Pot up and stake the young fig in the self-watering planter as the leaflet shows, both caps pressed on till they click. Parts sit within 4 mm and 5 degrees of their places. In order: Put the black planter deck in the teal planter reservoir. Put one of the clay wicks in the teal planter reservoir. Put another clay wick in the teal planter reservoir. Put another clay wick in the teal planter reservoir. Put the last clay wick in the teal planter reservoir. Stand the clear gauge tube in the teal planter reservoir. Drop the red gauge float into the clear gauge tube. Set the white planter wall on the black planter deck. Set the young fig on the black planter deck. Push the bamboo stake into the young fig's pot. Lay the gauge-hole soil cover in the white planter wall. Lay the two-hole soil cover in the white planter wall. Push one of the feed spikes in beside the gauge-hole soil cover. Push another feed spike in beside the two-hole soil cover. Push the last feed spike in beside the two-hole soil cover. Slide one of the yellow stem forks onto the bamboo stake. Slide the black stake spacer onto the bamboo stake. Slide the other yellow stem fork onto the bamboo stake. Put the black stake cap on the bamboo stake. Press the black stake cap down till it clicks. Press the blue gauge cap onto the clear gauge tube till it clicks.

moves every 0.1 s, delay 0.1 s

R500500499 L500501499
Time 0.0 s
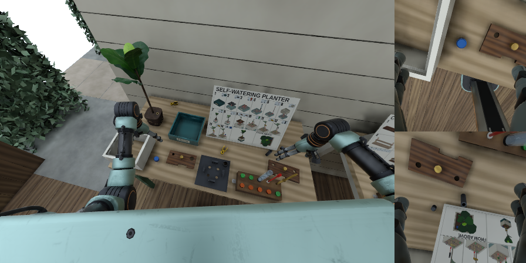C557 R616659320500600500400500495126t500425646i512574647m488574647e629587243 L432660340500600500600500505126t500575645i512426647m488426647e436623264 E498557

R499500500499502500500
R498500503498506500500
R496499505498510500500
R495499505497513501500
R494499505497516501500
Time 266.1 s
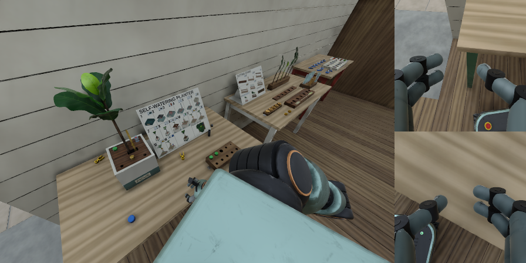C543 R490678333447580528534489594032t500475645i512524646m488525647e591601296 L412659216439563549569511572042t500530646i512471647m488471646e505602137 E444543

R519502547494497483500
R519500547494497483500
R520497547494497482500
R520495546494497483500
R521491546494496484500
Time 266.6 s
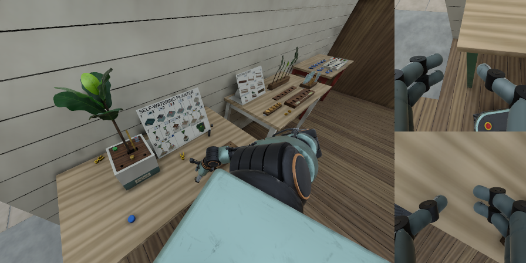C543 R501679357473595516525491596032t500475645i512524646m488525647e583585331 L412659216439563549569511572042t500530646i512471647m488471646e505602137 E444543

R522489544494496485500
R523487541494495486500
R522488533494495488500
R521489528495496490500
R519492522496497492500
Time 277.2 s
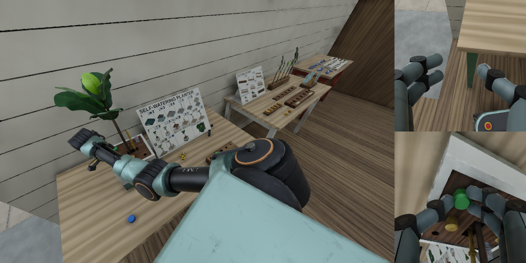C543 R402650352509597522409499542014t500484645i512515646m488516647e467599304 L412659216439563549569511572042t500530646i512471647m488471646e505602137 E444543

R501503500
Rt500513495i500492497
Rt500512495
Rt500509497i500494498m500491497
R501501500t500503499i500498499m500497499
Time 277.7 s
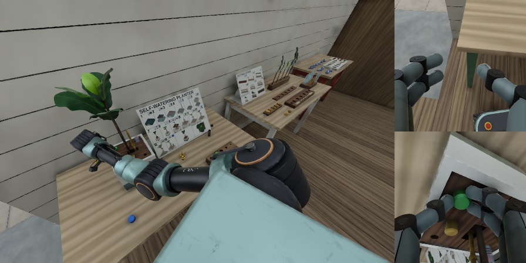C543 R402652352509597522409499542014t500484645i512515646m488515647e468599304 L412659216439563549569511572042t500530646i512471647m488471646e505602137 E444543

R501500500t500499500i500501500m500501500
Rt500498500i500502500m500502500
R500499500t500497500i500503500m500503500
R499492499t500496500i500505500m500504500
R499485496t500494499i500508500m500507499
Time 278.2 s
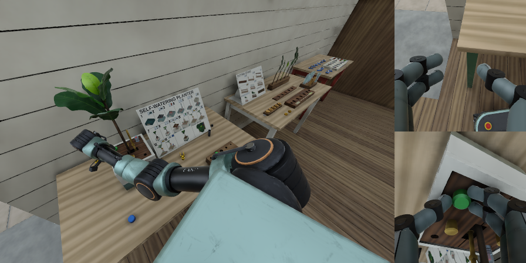C543 R402651352509597522409499542020t500480646i512517646m488518647e468599304 L412659216439563549569511572042t500530646i512471647m488471646e505602137 E444543

R503484493500501501500t500495500i500506501
R508487491500502502500
R517493489499504504500m500501500
R526499487498505506500
R536506487497506507500
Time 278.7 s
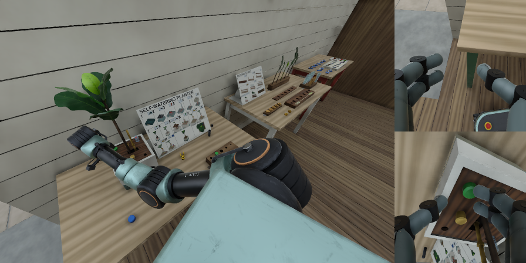C543 R406645348506598521411495546032t500475646i512524647m488524646e470604301 L412659216439563549569511572042t500530646i512471647m488471646e505602137 E444543

R543509489496507508500
R551513493495509509500
R555514498495511510500
R557515504495512509500
R556515509495511508500
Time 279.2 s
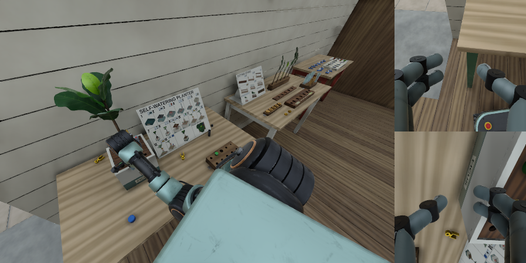C543 R430650344492599514421485559032t500475646i512524647m488524647e492622295 L412659216439563549569511572042t500530646i512471647m488471646e505602137 E444543

R554515515494511507500
R552514519494512506500
R552513523494512504500
R550512524494512503500
R548510527494512502500
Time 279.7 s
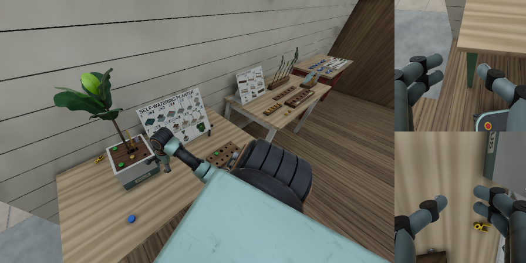C543 R457657353484598507437484576032t500475646i512524647m488524647e529627311 L412659216439563549569511572042t500530646i512471647m488471646e505602137 E444543

R547509529494512501500
R547509532494513500500
R547509533494514499500
R545508533495514497500
R544507533496514496500
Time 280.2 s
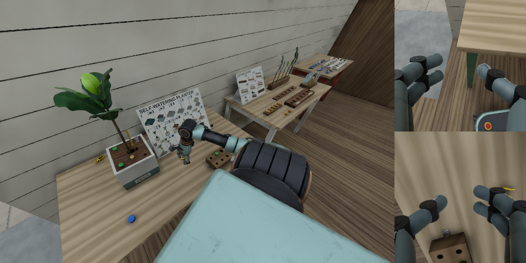C543 R482661369485599501457492590032t500475646i512524647m488524647e560607332 L412659216439563549569511572042t500530646i512471647m488471646e505602137 E444543

R544506533496515494500
R545506533497516493500
R544506530498517492500
R543506527498517492500
R541507523498517491500
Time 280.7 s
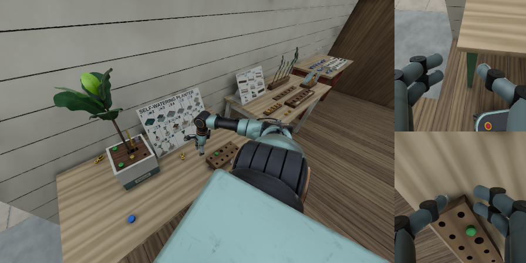C543 R505664386496600498484501599032t500475646i512524647m488524647e569588341 L412659216439563549569511572042t500530646i512471647m488471646e505602137 E444543

R537507519499517491500
R533507514501518491500
R530508510501518492500
R525509506501517493500
R519510503501516495500
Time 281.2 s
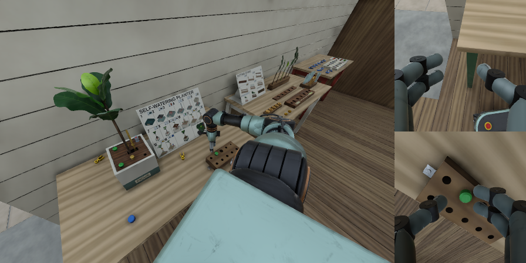C543 R524668394510599496517502599032t500475646i512524647m488524647e570585343 L412659216439563549569511572042t500530646i512471647m488471646e505602137 E444543

R513510501501514497500
R508510499501511498500
R504512499501507499500
R502514499
R501511499500501500500
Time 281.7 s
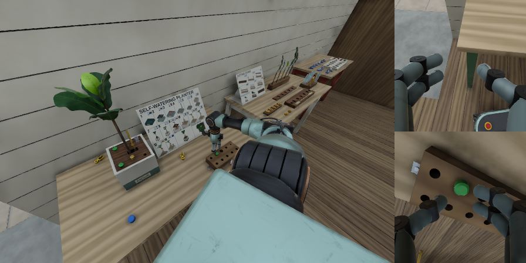C543 R529673395513599495536500593032t500475646i512524647m488524647e570588341 L412659216439563549569511572042t500530646i512471647m488471646e505602137 E444543

hold
hold
hold
R501508499
R501516498
R501518498
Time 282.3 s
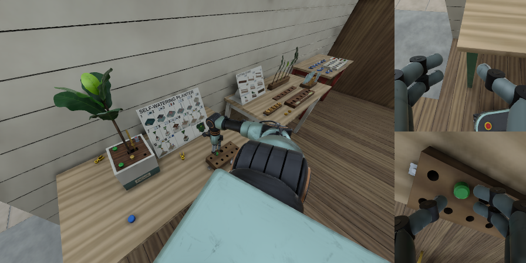C543 R529676395513599495536500593032t500475646i512524647m488524647e569591340 L412659216439563549569511572042t500530646i512471647m488471646e505602137 E444543

R501514499
R501508499
hold
R500501499
hold
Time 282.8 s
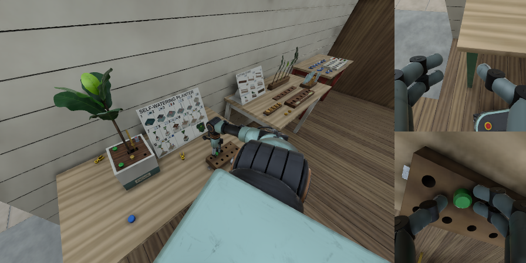C543 R530682394513599495536500593032t500475646i512524647m488524647e567596338 L412659216439563549569511572042t500530646i512471647m488471646e505602137 E444543

hold
hold
R499502499
hold
hold
R500502499
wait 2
Rt500506500i500495500m500495500
hold
Rt500506500i500495500m500495500
Rt500506500i500499500m500495500
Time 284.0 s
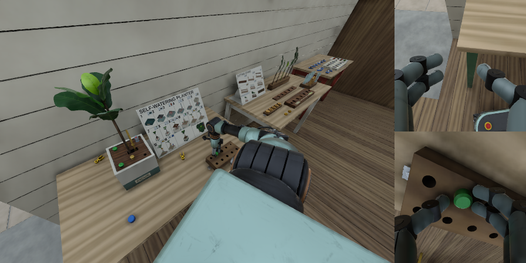C543 R530682394513599495536500593025t500479646i512522647m488521647e567596338 L412659216439563549569511572042t500530646i512471647m488471646e505602137 E444543

Rt500506500i500501500m500495500
Rt500506500m500495500
Rt500504498i500496499m500497499
Rt500509495i500490497m500492496
Rt500515492i500486495m500487494
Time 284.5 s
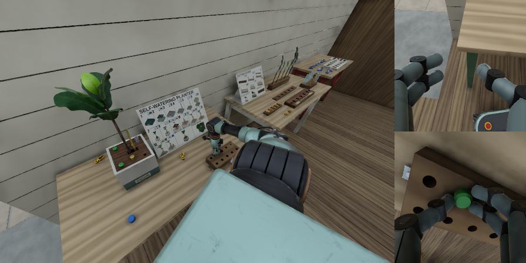C543 R530682394513599495536500593018t500485646i512521646m488518647e567596338 L412659216439563549569511572042t500530646i512471647m488471646e505602137 E444543

Rt500513494i500491497m500488495
Rm500488496
Rt500510496i500494499m500490497
hold
hold
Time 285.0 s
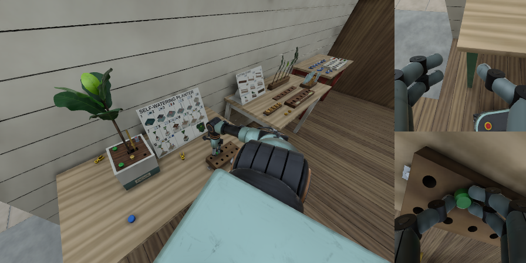C543 R530682394513599495536500593014t500486645i512518646m488517646e567596338 L412659216439563549569511572042t500530646i512471647m488471646e505602137 E444543

R500496500i500493498
R500490500
R500487500
R500486499
R500486499
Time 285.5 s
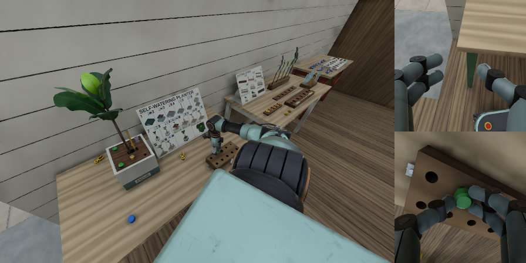C543 R530678394513599495536500593015t500486645i512518646m488517646e569593339 L412659216439563549569511572042t500530646i512471647m488471646e505602137 E444543

R500485499
R500483500500501500500
R498481501500502500500
R492486502499505500500
R486491504499508500500
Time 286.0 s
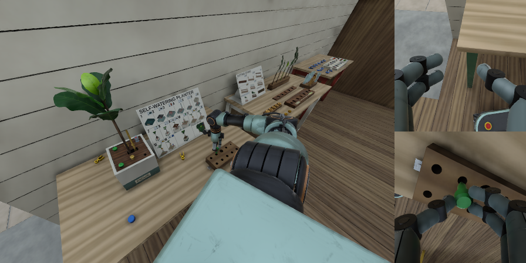C543 R529669394513599495538500593015t500486645i512518646m488517646e572583343 L412659216439563549569511572042t500530646i512471647m488471646e505602137 E444543

R479494507500511499500
R474494510500514498500
R467494511499516499500m500489496
R463493512499518499500t500511496i500492498m500488496
R461491512500518498500
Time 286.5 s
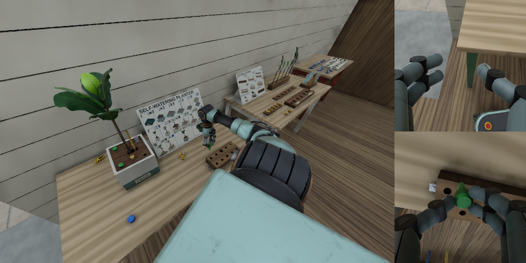C543 R516665399512599490559501581015t500486645i512518646m488517646e560595343 L412659216439563549569511572042t500530646i512471647m488471646e505602137 E444543

R461490512500518498500t500512495i500491497
R460489511500519499500
R461488510499519499500t500513494m500487495
R460487509499519499500
R459486508499518499500t500510496i500494498m500490496
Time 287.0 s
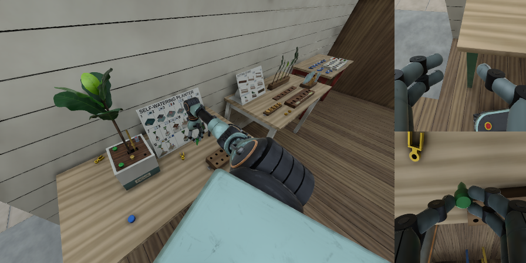C543 R496659405510598484583500556014t500486645i512518646m488517646e534601346 L412659216439563549569511572042t500530646i512471647m488471646e505602137 E444543

R459484506499518499500
R460483503499518499500
R459483501499519499500
R458482498499519499500
R456481494499518499500
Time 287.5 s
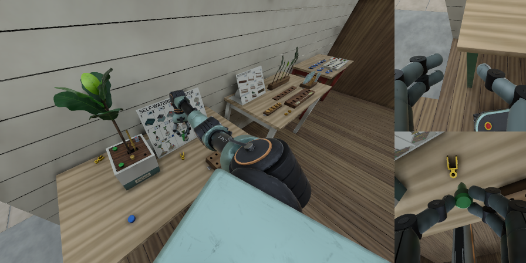C543 R474650407506598479597500525014t500486645i512518646m488517646e511593349 L412659216439563549569511572042t500530646i512471647m488471646e505602137 E444543

R456481490499518499500
R455481484498518500500
R455482479498518500500
R456483473498517500500
R458485469498516500500
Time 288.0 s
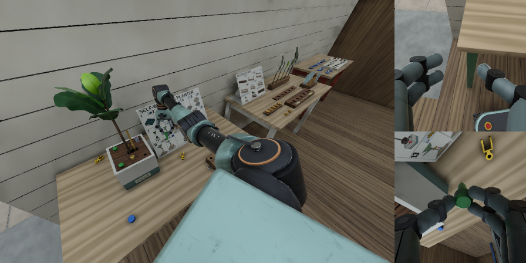C543 R450640399499597475600499493014t500486645i512518646m488517646e496584348 L412659216439563549569511572042t500530646i512471647m488471646e505602137 E444543

R462489465497514501500
R464493463497513501500
R471497465498512500500i500493498m500489496
R475501466498511500500t500511496i500492498m500488496
R482505472498509501500
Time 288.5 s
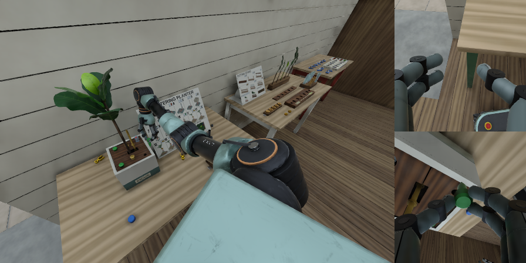C543 R432636381493596473595499469014t500486645i512518646m488517646e489591340 L412659216439563549569511572042t500530646i512471647m488471646e505602137 E444543

R488508480499508501500
R494512488499506501500
R497514494
R499510498
hold
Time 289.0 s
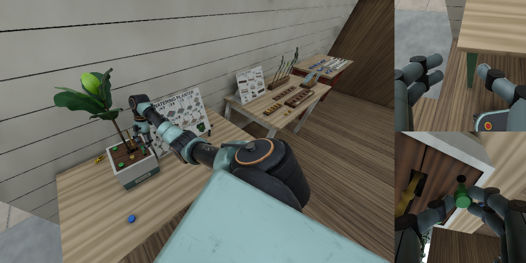C543 R427641374489595472592499460014t500485645i512517646m488516646e489598335 L412659216439563549569511572042t500530646i512471647m488471646e505602137 E444543

hold
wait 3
R502500500
hold
hold
hold
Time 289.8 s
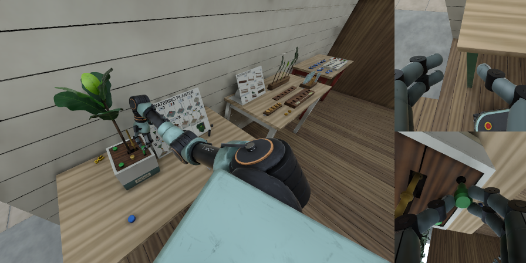C543 R427641374489595472592499460014t500485645i512517646m488516646e490598335 L412659216439563549569511572042t500530646i512471647m488471646e505602137 E444543

R500502501501501499500
R500503502
hold
R501502500
R501504499
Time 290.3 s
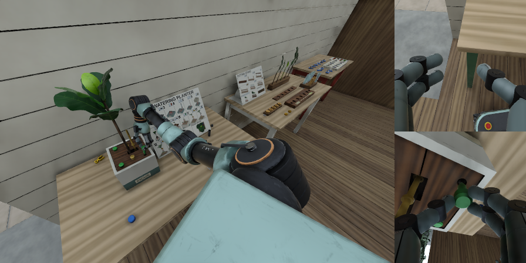C543 R427642375490596473591498459014t500485645i512517646m488516646e489598335 L412659216439563549569511572042t500530646i512471647m488471646e505602137 E444543

R500506498
R500508498
R500510498
R500514497
R499517497
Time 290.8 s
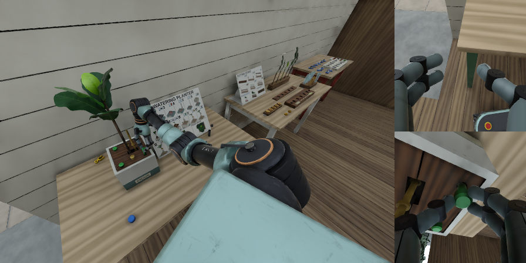C543 R427645374490596473591498459014t500485645i512517646m488516646e489598335 L412659216439563549569511572042t500530646i512471647m488471646e505602137 E444543

R499516497
R499512498
R500508498
hold
R501501499
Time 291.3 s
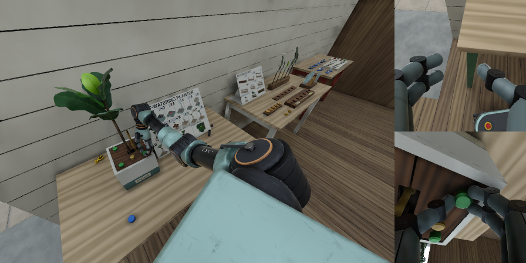C543 R426651373489596473591498459014t500485645i512517646m488516646e489600333 L412659216439563549569511572042t500530646i512471647m488471646e505602137 E444543

Rt500513494i500492497
Rt500510496i500494498m500491497
Rt500503499i500498500m500497499
Rt500499500i500501500m500501500
Rt500498500i500502500m500502500
R501499500t500497500i500504500m500503500
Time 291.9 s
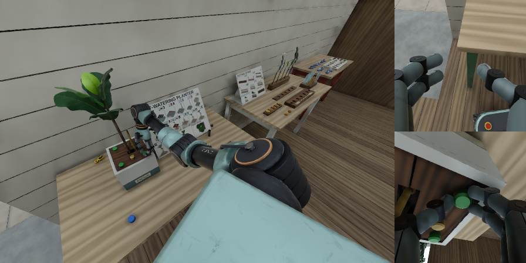C543 R426651373490596473591498459017t500483646i512518646m488517646e489600333 L412659216439563549569511572042t500530646i512471647m488471646e505602137 E444543

R502493502t500496500i500505500m500504500
R502487504t500492500i500507500m500507500
R502486504501498500500i500504500m500504500
R502489502502496499500t500496500
R503492501504493498500m500501500
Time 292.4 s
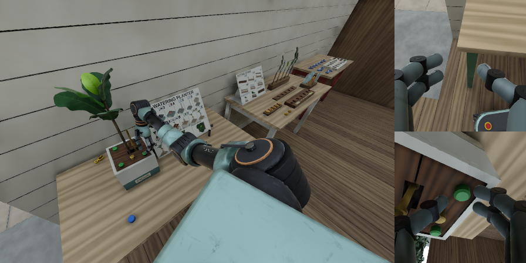C543 R427647374490596473592499461032t500475646i512524646m488524646e489599334 L412659216439563549569511572042t500530646i512471647m488471646e505602137 E444543

R505494501506490499500
R511496500507487501500
R517497499507486504500
R524499498507487508500
R528501497507488511500
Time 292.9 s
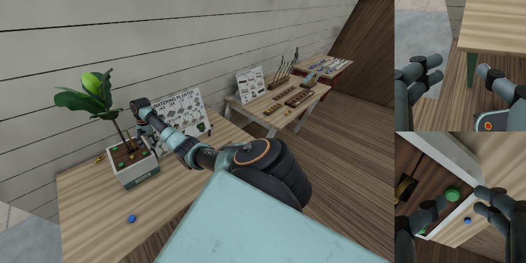C543 R432644375492598483598505480032t500475646i512524646m488524646e493603333 L412659216439563549569511572042t500530646i512471647m488471646e505602137 E444543

R529504494506489513500
R529506491506491515500
R528510488507492516500
R525512485508494516500
R522515481509495515500
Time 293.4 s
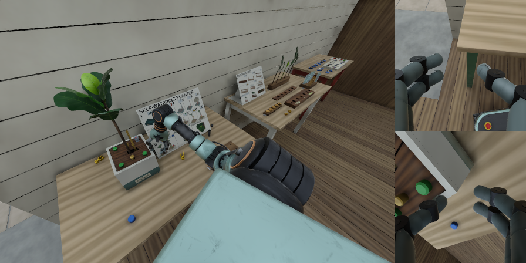C543 R446647371469595493595531500032t500475646i512525646m488524646e522615332 L412659216439563549569511572042t500530646i512471647m488471646e505602137 E444543

R520517478510495514500
R518518475512495512500
R516519473514495510500
R514519471515494509500
R511518472516493506500
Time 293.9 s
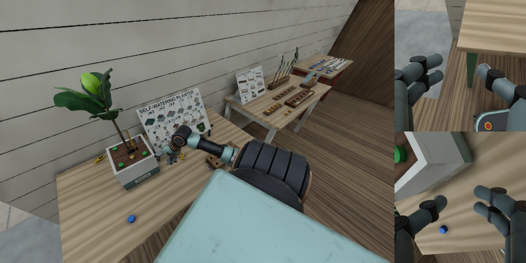C543 R455655359449586509586549517032t500475646i512525646m488524646e555615325 L412659216439563549569511572042t500530646i512471647m488471646e505602137 E444543

R510517472516492504500
R509515472517492502500
R509512473517492500500
R508510474516492499500
R509509475516491498500
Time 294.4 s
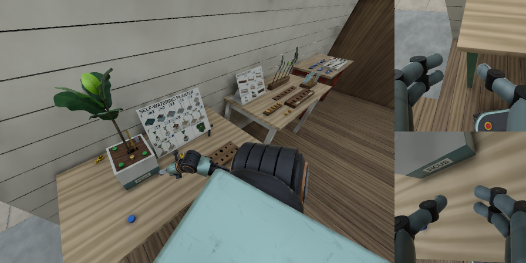C543 R460662345443578526579544543032t500475646i512525646m488524646e567619304 L412659216439563549569511572042t500530646i512471647m488471646e505602137 E444543

R509508477516491497500
R509506478515490496500
R510504478515490496500
R512503479515489496500
R512501480514489495500
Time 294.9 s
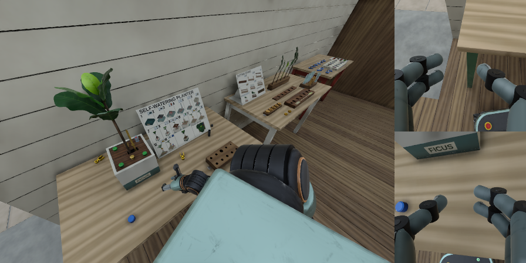C543 R466665333441572537571523567032t500475646i512525646m488524646e570621278 L412659216439563549569511572042t500530646i512471647m488471646e505602137 E444543

R513499481514489495500
R515498480514488496500
R517497481513488496500
R517495482511488496500
R517494484509488498500
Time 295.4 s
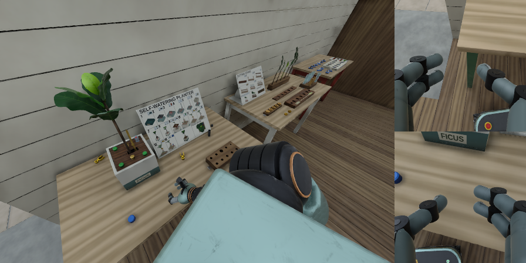C543 R473663323439567542556499583032t500475646i512525646m488524646e576614260 L412659216439563549569511572042t500530646i512471647m488471646e505602137 E444543

R517493485508489499500
R516494488506491501500
R513495490504493502500
R508497494
hold
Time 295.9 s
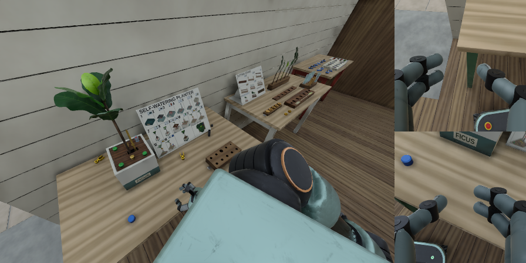C543 R481659317432563538541489590032t500475646i512525646m488524646e588602260 L412659216439563549569511572042t500530646i512471647m488471646e505602137 E444543

hold
hold
hold
hold
R499502501
hold
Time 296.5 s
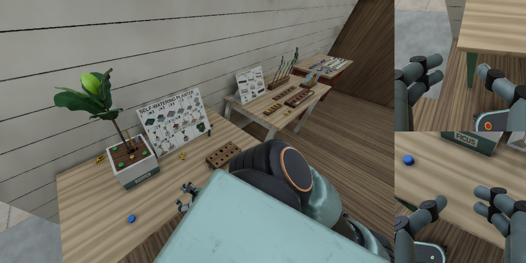C543 R481659316432562538541489590032t500475646i512525646m488524646e589601261 L412659216439563549569511572042t500530646i512471647m488471646e505602137 E444543

hold
hold
B501499502
B503497509
B507494520
R500502501 B511491532
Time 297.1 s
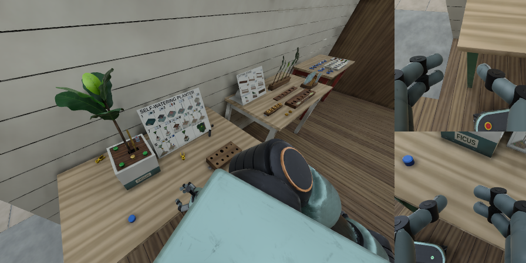C543 R481659317432562538541489590032t500475646i512525646m488524646e589601261 L412659216439563549569511572042t500530646i512471647m488471646e505602137 E444543

B514488542
B517485552
B521483560
B524481567
B526479574
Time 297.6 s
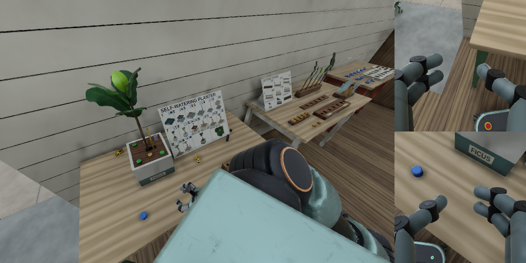C543 R481659317432562538541489590032t500475646i512525646m488524646e589601261 L412659216439563549569511572042t500530646i512471647m488471646e505602137 E444543

B526479577
B528478582
B529477584
B529477583
B529477583
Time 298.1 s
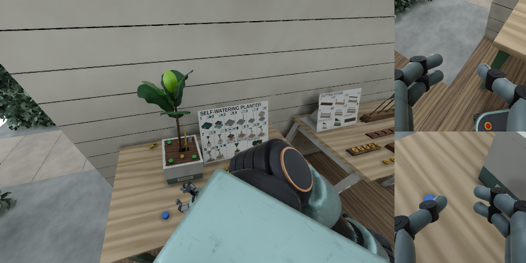C543 R481659317432562538541489590032t500475646i512525646m488524646e589601261 L412659216439563549569511572042t500530646i512471647m488471646e505602137 E444543

B528479578
B526480575
B524481569
B521482563
B518485554
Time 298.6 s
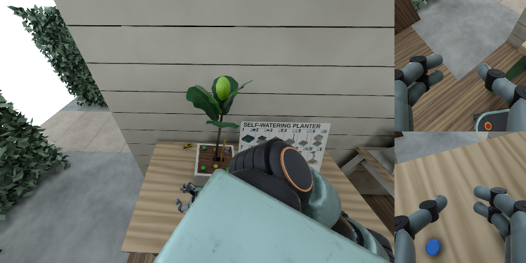C543 R481659317432563538541489590032t500475646i512525646m488524646e589601261 L412659216439563549569511572042t500530646i512471647m488471646e505602137 E444543

B515487545
B512490535
B508493524
B504496512
hold
